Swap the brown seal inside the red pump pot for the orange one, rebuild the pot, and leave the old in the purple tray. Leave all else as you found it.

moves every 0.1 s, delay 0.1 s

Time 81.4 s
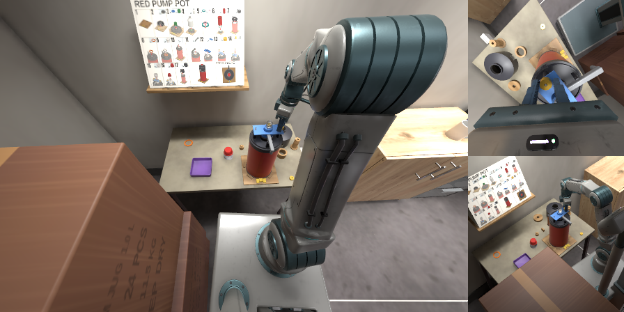C553 R551612375500600500433500426030e537515297 E502554

R500500500500555499487
R500500500500535500500
R501500500500514500500
hold
hold
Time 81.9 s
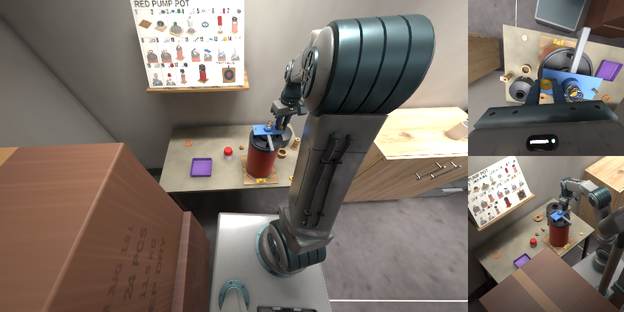C553 R552612375500600500405500470022e535515298 E502554

hold
R500500500500475500500
R500500500500452500500
R500500500500442501500
R500500500500441501500
R500500500500441501500
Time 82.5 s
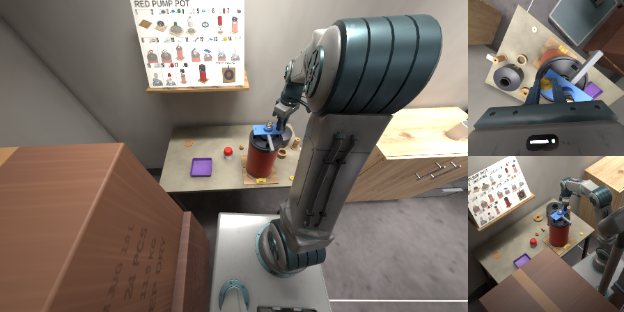C553 R552612375500600500443500418022e538515297 E502554

R500500500500441501500
R500500500500441501500
R500500500500441501500
R500500500500441500500
R500499500500441500500
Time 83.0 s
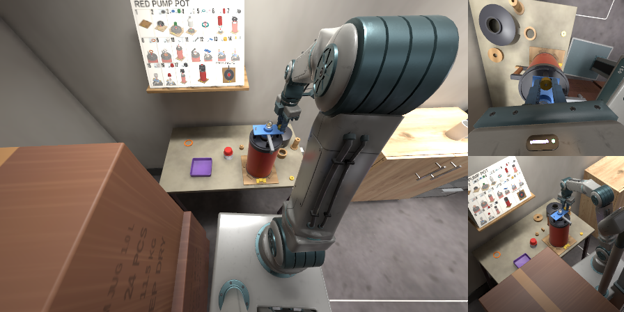C553 R552612375500600500545500411022e540515297 E502554

R500500499500441501500
R500499499500440501500
R500499500500440501500
R500499500500441501500
R500499499500441501500
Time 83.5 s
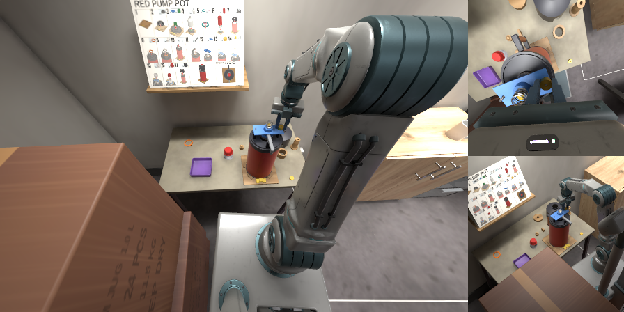C553 R552612375500600500600500497022e543515297 E502554

R500499499500441501500
R500499500500441501500
R500499500500441501500
R500499499500441501500
R500499499500441500500
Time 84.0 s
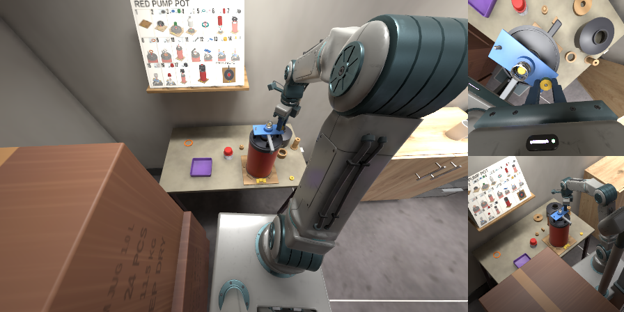C553 R552612375500600500550500587022e545515296 E502554

R500499500500441500500
R500499500500441501500
R500499500500441501500
R500499500500441500500
R500499500501441500500
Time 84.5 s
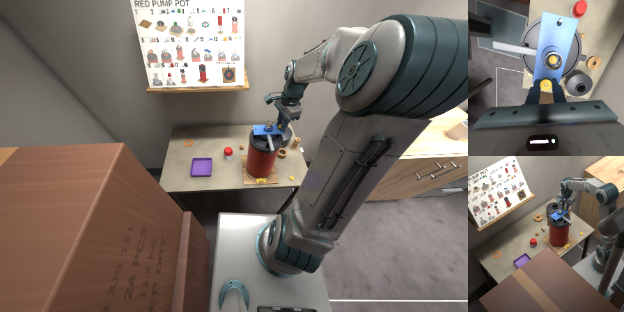C553 R552612375500600500448500585022e548515296 E502554

R500499500501445501510
R500499500500465501508
R500499500500486500500
hold
R499500499500504500500
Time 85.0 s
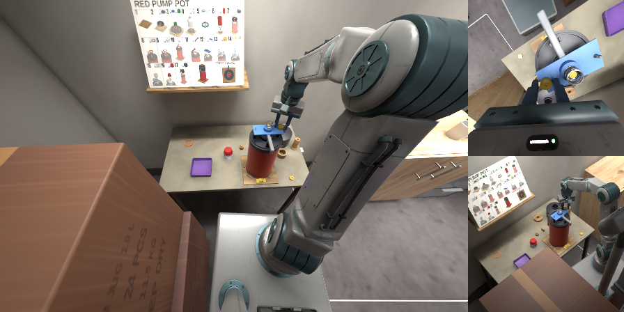C553 R552611375500600500407500537030e549515296 E502554

R500500500500524500500
R500500500500546500500
R500500500500557500500
R500500500500559500500
R500500500500559500500
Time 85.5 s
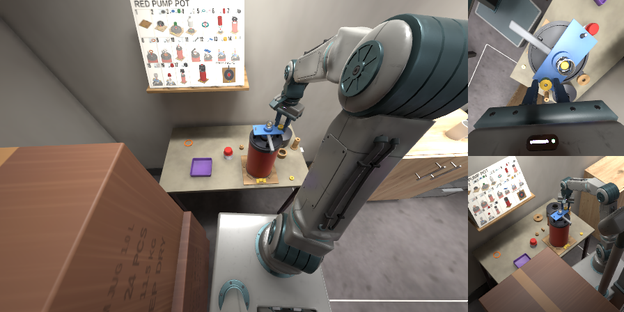C553 R552611375500600500449500586030e547515296 E502554

R500500500500559500500
R500500500499559500500
R500500500499559500500
R500500500499559499500
R500500500500559499500
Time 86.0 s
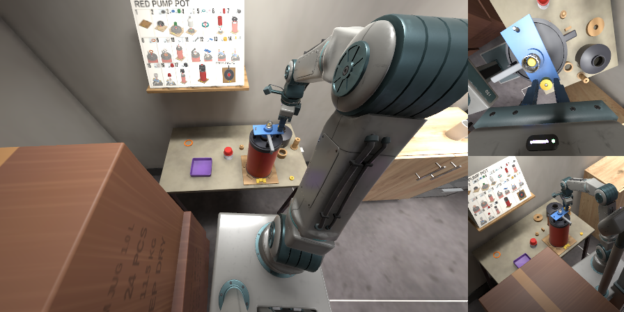C553 R552611375500600500551500586030e545515296 E502554

R500500500500559500500
R501500500500559500500
R501500500500559500500
R500500500500559500500
R500500499499559500500
